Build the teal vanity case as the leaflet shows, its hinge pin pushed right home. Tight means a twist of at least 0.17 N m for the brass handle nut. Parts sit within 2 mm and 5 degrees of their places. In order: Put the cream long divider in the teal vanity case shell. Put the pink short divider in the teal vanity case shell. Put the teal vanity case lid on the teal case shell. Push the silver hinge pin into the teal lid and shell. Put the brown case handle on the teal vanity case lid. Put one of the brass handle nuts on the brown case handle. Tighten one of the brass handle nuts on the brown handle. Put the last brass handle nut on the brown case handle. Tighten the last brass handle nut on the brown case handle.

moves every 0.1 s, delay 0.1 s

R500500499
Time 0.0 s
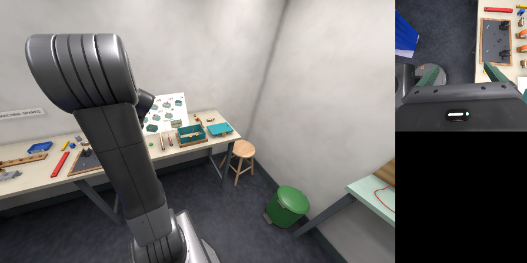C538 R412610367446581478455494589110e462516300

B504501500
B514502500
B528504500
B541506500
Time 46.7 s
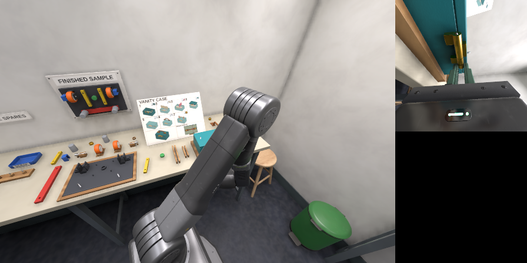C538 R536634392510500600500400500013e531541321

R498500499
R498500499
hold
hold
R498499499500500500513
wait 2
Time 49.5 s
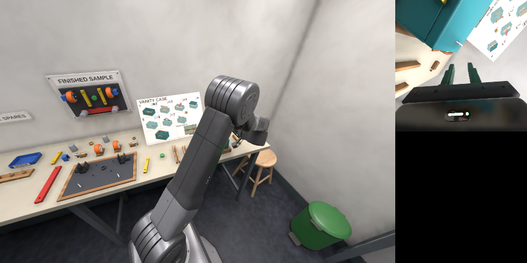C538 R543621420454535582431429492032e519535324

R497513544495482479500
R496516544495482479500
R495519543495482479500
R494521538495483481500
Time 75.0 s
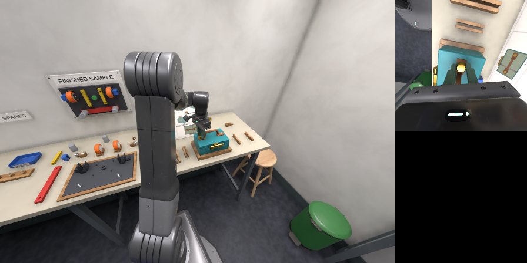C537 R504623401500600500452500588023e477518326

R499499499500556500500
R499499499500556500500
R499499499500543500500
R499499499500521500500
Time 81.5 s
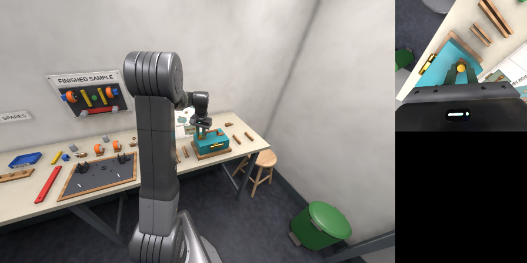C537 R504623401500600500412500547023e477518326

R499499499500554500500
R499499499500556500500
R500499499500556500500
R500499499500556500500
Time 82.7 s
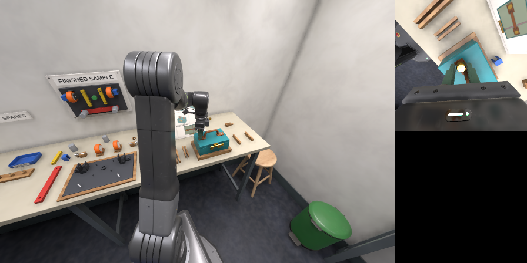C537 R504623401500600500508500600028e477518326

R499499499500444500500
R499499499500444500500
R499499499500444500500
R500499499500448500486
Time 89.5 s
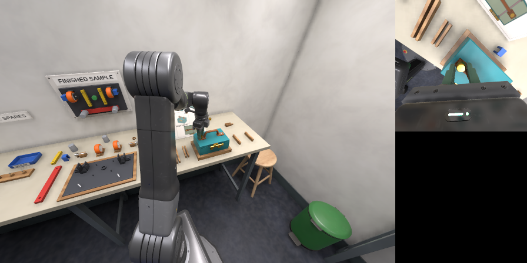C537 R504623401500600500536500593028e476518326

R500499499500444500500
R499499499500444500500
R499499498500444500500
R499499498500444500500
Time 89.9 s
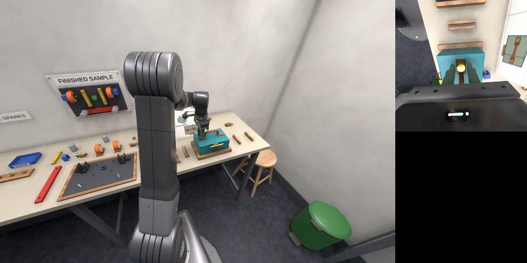C537 R504623401500600500457500590028e477518326

R500499499500448500486
R500499499500468500500
R500500499500493500500
R499499499500522500500
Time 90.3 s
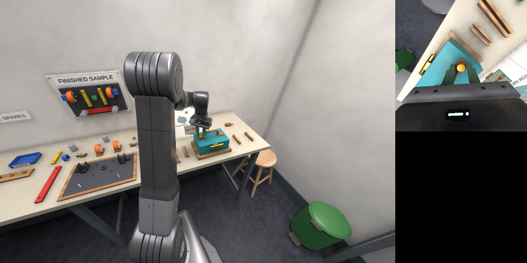C537 R504623401500600500409500542026e477518326

R499499499500544500500
R499499499500554500500
R499499499500556500500
R499499499500556499500
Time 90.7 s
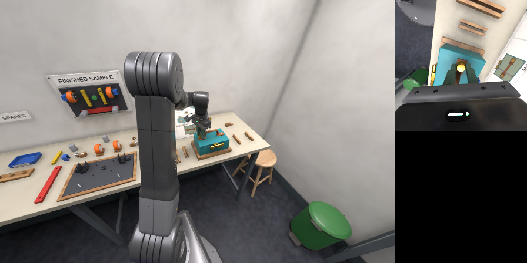C537 R504623401499600500443500582023e477518326

R499499499500556499500
R499499499500556500500
R499499499500552500510
R500499499500532500505
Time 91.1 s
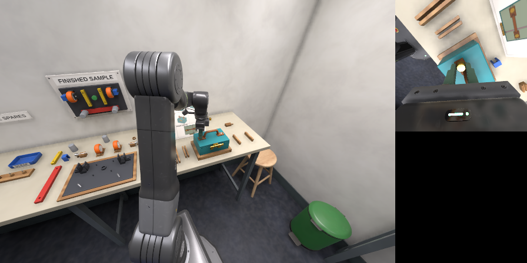C537 R504623401500600500522500598023e476518326

R500499499500507500500
R499499499500478500500
R499499498500456500500
R499499498500446500500
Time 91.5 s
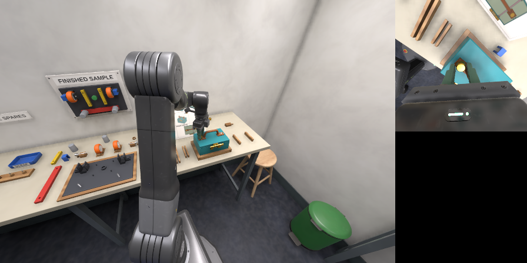C537 R504623402500600500536500593028e476518326

R500500499500445500500
R500500499500444500500
R500499499500444500500
R499499499500444500500
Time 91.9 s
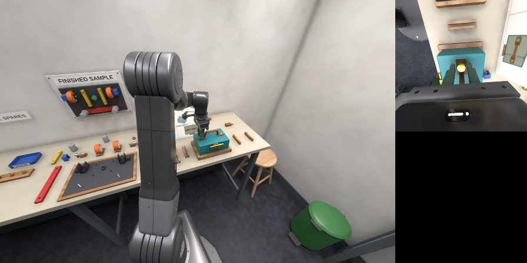C537 R504623401500600500457500590028e476518326

R499499499500448500486
R499499499500468500500
R500499499500493500500
R500499499500522500500
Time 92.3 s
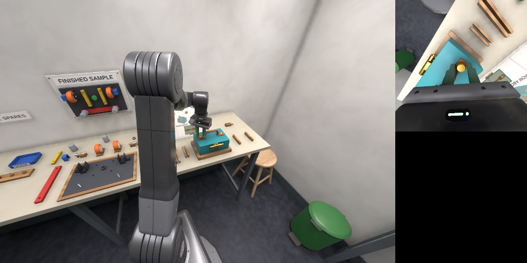C537 R504623401500600500410500543028e476518326

R499499499500544500500
R499499499500554500500
R499499499500556500500
R500499498500556500500
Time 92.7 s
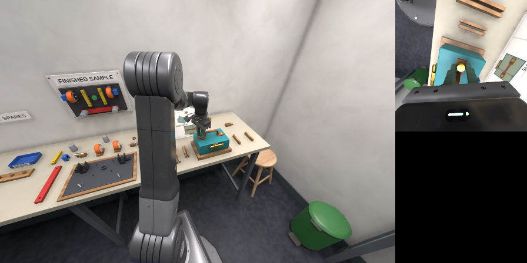C537 R504623401500600500443500582023e476518326

R500499498500556500500
R499499499500556500500
R499499499500552500500
R499499499500533500500
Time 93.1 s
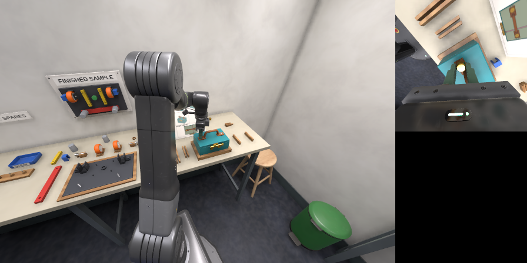C537 R504623401500600500522500597023e477518326

hold
hold
hold
R500499499500499500510
R500499499500495500505
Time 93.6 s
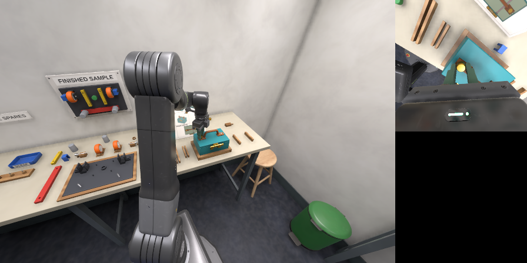C537 R504623401500600500549500587023e476518326

R499499499500476500500
R499499499500456500500
R499499499500447500500
R500499498500445500500
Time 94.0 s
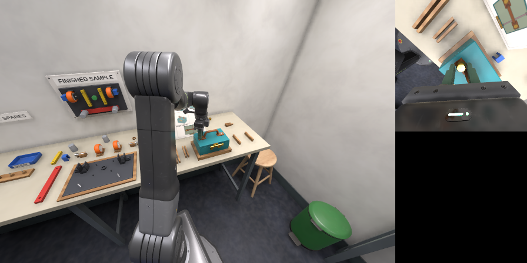C537 R504623401500600500517500598028e476518326

R500500498500444500500
R500500499501444500500
R499499499500444500500
R499499499500448500486
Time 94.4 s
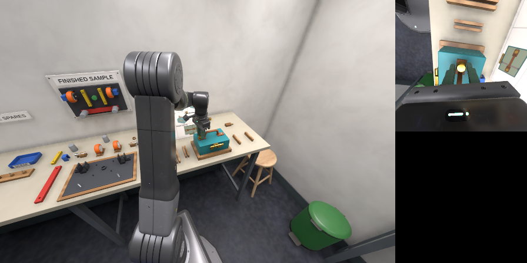C537 R504623401500600500440500580028e477518326

R499499499500468500500
R500499499500493500500
R500499499500522500500
R499499499500544500500
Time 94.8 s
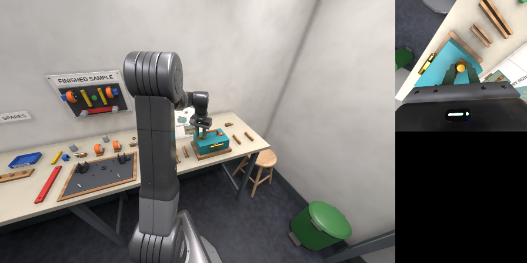C537 R504623401500600500410500544027e477518326

R499499499500554500500
R499499499500555500500
R500499499500556500500
R500499499500556500500
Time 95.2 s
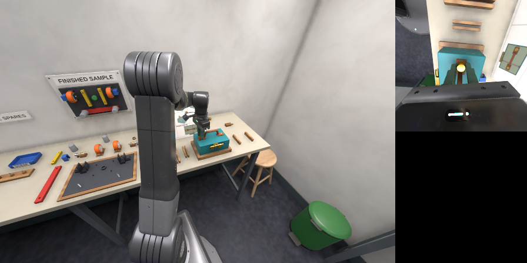C537 R504623401500600500461500592023e476518326

R500499498500556500500
R499499498500552500510
R499499499500532500505
R499499499500507500500
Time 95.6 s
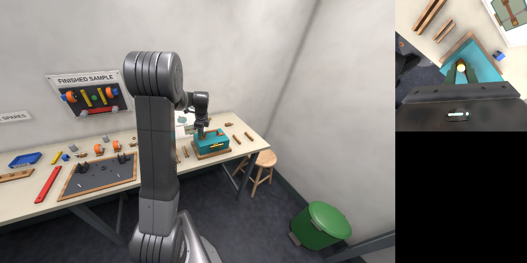C537 R504623401500600500540500592023e477518325

R500499499500478500500
R500499499500456500500
R499500499500446500500
R499500499500444500500
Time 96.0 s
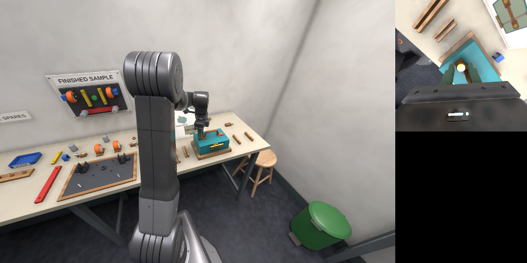C537 R504623401500600500518500598033e477518326

R499499499500444500500
R500499499500444500500
R500499498500444500500
R500499498500448500486
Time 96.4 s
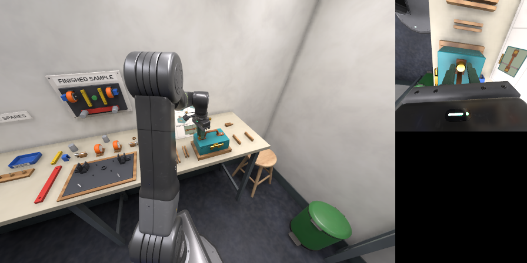C537 R504623401500600500439500579028e477518326

R499499499501468500500
R499499499501493500500
R499499499500522500500
R499499499500544500500
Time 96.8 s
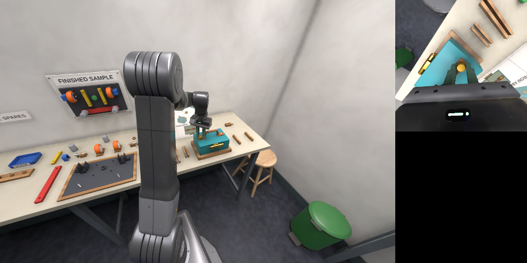C537 R504623401500600500410500543023e477518326

R499499499500554500500
R499499499500556500500
R499499499500556500500
R500499499500556500500
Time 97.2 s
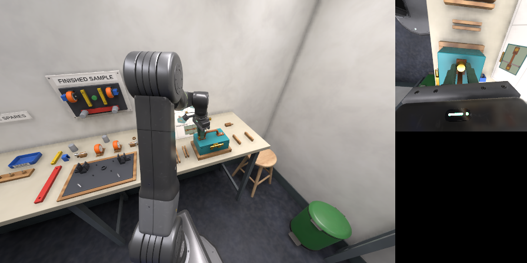C537 R504623401500600500461500592023e476518326

R500499499500556500500
R499499499500552500500
R499499499500533500500
hold
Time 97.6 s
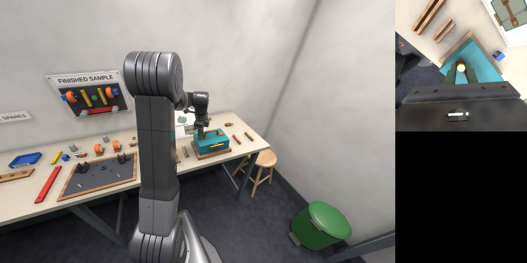C537 R504623401500600500540500592023e477518326

hold
R499499499500500500500
hold
R499499499500500500510
R499499499500499500505
R499499499500495500500
R499499499500476500500
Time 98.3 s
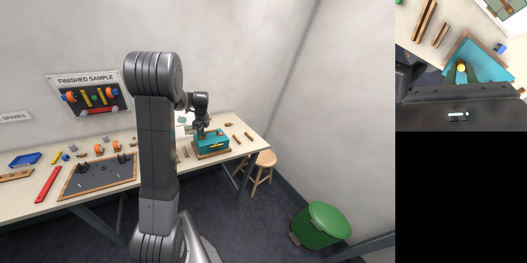C537 R504623401500600500549500587023e476518326

R500499498500456500500
R500499498500447500500
R500499499500445500500
R499499499500444500500
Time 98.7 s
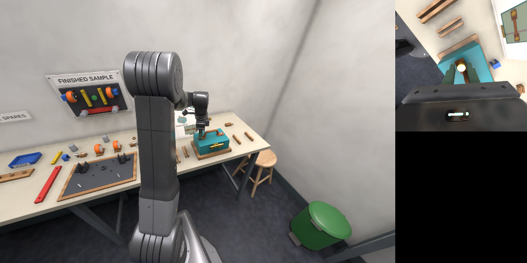C537 R504623401500600500497500600028e477518326

R499499499500444500500
R499499499500444500500
R500499499500448500486
R500500499500468500500
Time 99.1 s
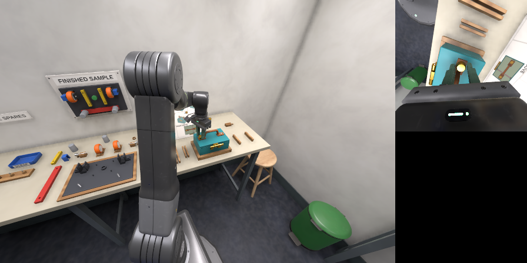C537 R504623401500600500432500573028e476518326

R500500499500493500500
R499499499500522500500
R499499499500544500500
R499499498500554500500
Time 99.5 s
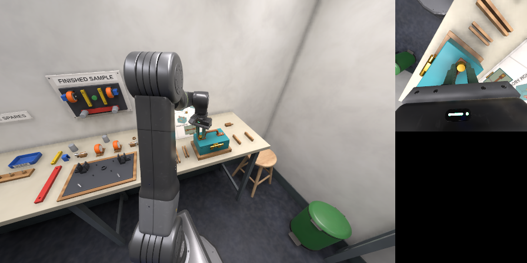C537 R504623401500600500416500554023e477518326

R500499498500556500500
R500499499500556500500
R499499499500556500500
R499499499500556500500
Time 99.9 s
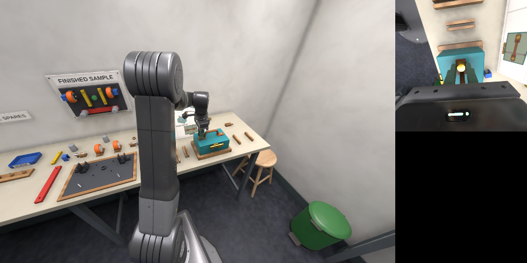C537 R504623401499600500471500596023e477518326

R499499499500552500510
R500499499500532500505
R500499499500507500500
R499499499500478500500
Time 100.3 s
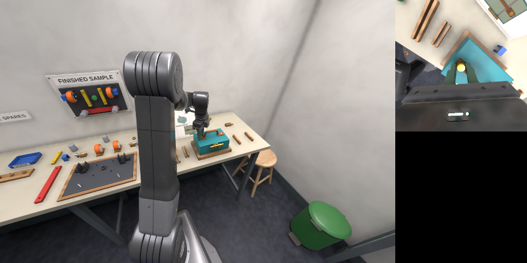C537 R504623401500600500548500588023e476518326

R499499498500456500500
R499499498500446500500
R500499499500444500500
R500499499500444500500
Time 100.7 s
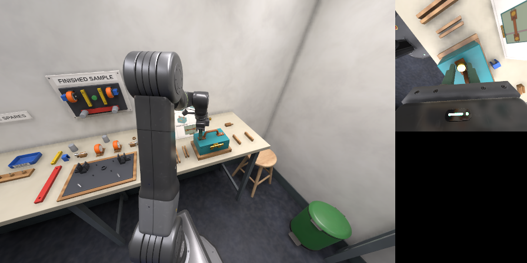C537 R504623401500600500508500600028e477518325

R500500499500444500500
R499499499500444500500
R499499499500448500486
R499499499500468500500
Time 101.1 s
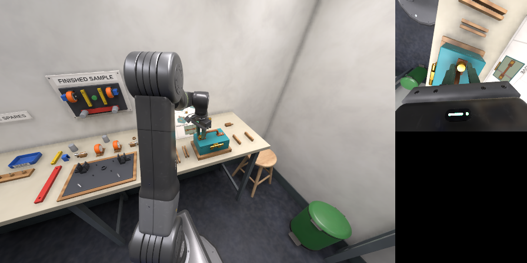C537 R504623401499600500424500565028e477518326

R500499499500493500500
R500499499500522500500
R499499499501544500500
R499500499500554499500
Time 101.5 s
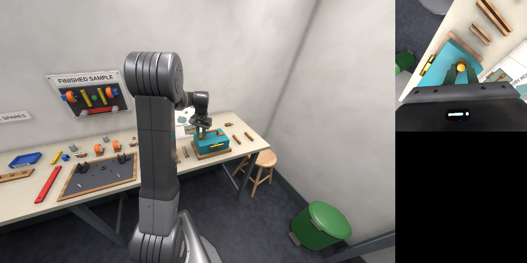C537 R504623401499600499416500554023e477518326

R499499499500556500500
R499499499500556500500
R499499499500556500500
R500499499500556500500
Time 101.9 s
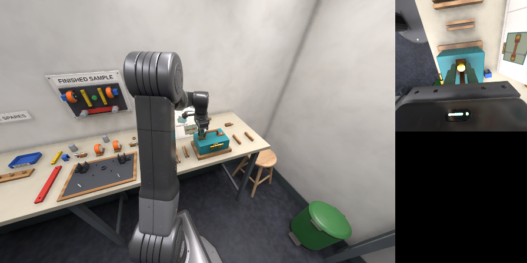C537 R504623401500600500481500598023e476518326

R500499499500552500500
R499499499500533500500
hold
hold
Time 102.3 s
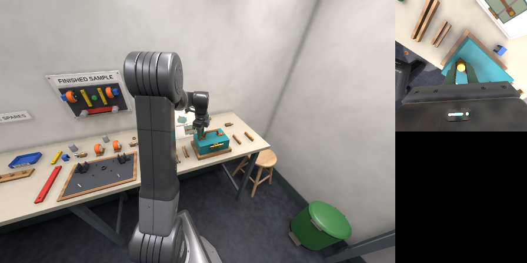C537 R504623401500600500548500588023e477518326

hold
R499499499500499500510
R499499499500495500505
R499499499500476500500
R499499499500456500500
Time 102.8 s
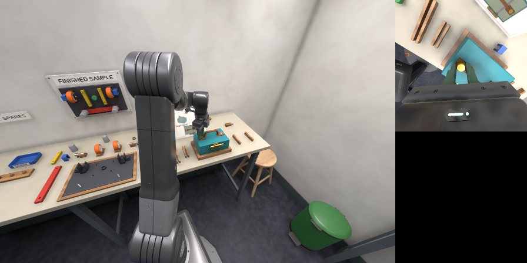C537 R504623401500600500547500588023e476518326

R499499499501446500500
R499499499501445500500
R500499498500444500500
R500500498500444500500
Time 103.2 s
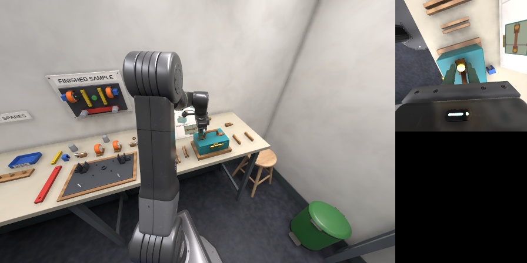C537 R504623401500600500477500597028e476518326

R500500499500444500500
R499499499500448500486
R499499499500468500500
R499499499500493500500
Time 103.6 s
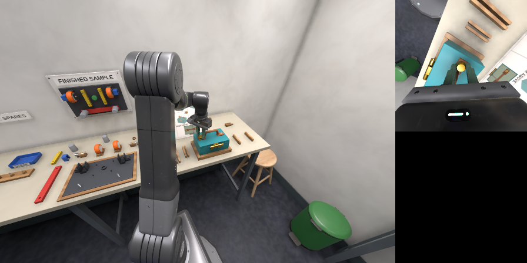C537 R504623401500600500414500550023e477518326

R499499499500522500500
R500499499500544500500
R500499499500554500500
R500499499500556500500
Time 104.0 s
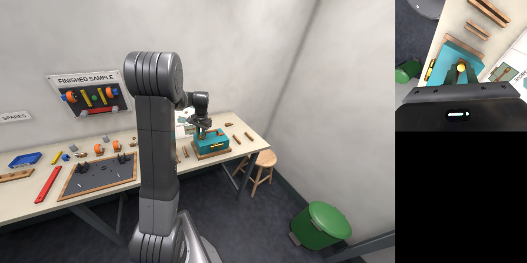C537 R504623401500600500428500569023e477518326

R499499499500556500500
R499499499500556500500
R499499498500556500500
R500499498500552500510
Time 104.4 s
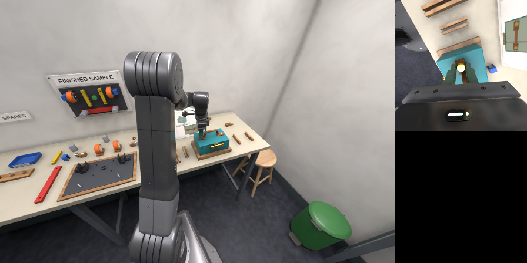C537 R504623401500600500502500600023e477518326

R500499499500532500505
R499499499500507500500
R499499499500478500500
R499499499500456500500
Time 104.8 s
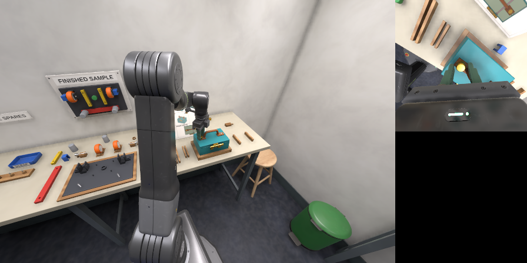C537 R504623401500600500547500588033e477518326

R500499499500446500500
R500499499500444500500
R500499499500444500500
R499499499500444500500
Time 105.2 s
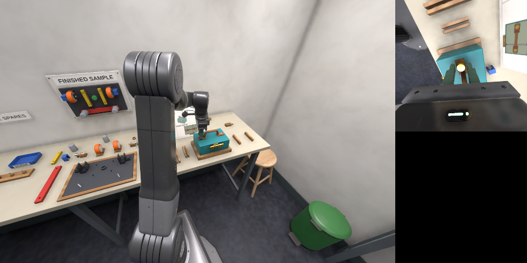C537 R504623401500600500487500599028e477518326

R499499498500444500500
R499499498500448500486
R500499499500468500500
R500500499500493500500
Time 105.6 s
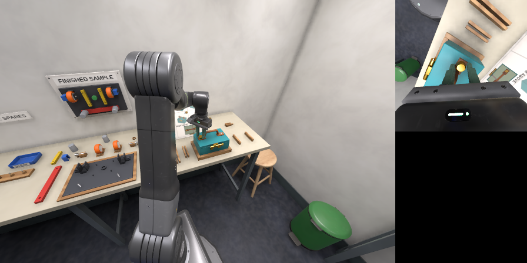C537 R504623401499600500414500550028e477518326

R499500499500522500500
R499499499500544499500
R499499499500554499500
R499499499501556500500
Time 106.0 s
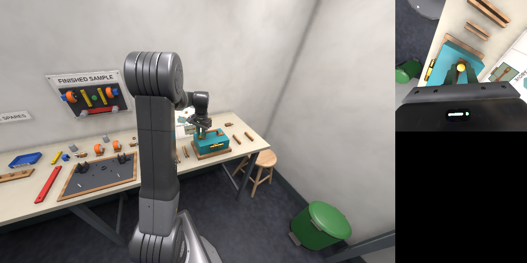C537 R504623401499600500421500561023e476518326

R499499499501556500500
R499499499500556500500
R499499499500556500500
R499499499500552500500
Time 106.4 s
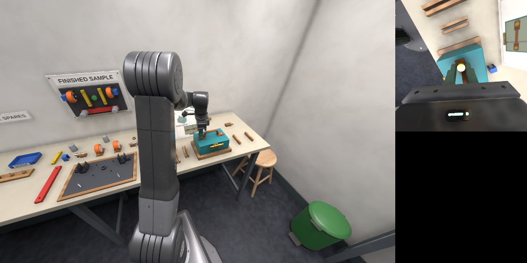C537 R504623401500600500491500600023e476518326

R499499499500533500500
hold
hold
hold
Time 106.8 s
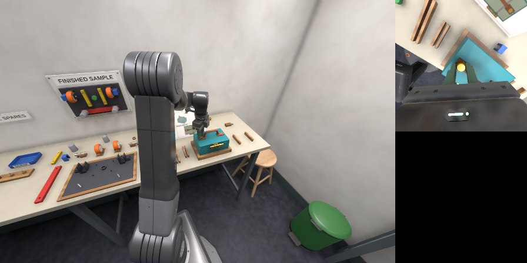C537 R504623401500600500550500587023e476518326

R500499499500499500510
R500499499500495500505
R499499499500476500500
R499499498500456500500
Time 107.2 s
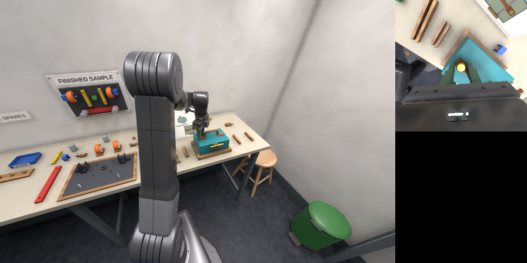C537 R504623401500600500543500590033e476518326

R499499498500447500500
R500499499500445500500
R500499499500444500500
R500500499500444500500
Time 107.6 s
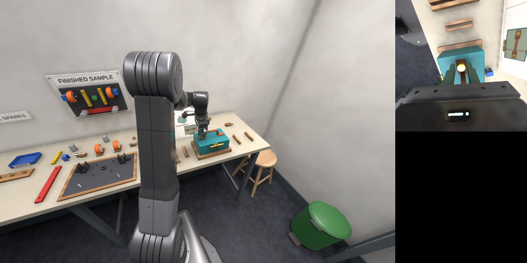C537 R504623401500600500467500594028e476518326

R499499499500444500500
R499499499500448500486
R499499499500468500500
R500500499500493500500
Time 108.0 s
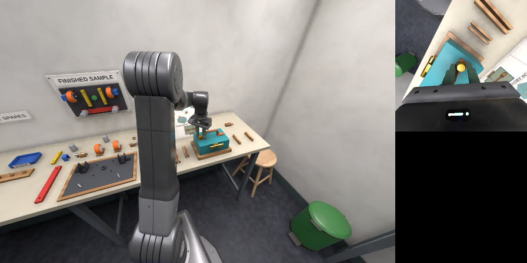C537 R504623401500600500411500545027e476518326

R500500499500522500500
R500500499500544500500
R500499499500554500500
R500499499500556500500
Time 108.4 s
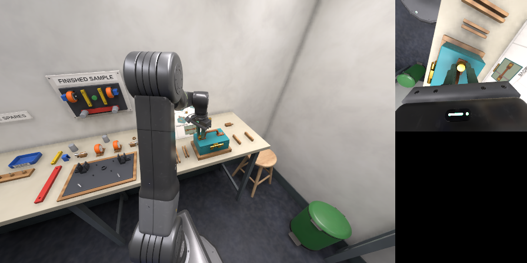C537 R504623401500600500435500576023e477518326

R500499499500556500500
R499499499500556500500
R499499499500556500500
R499499498500552500510
